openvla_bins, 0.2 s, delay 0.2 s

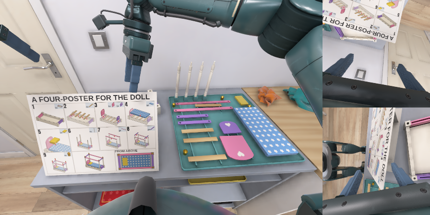R -90 -74 374, -23 86 45, -37 -50 78, 74. L -356 -116 289, -5 23 97, -100 7 -7, 110. Base. Head -6 42. Camera 508, 0 -75 -67

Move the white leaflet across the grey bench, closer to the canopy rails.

115 126 136 111 133 150 132 128 128 128 128 128 128 255 128 128 128 128 128
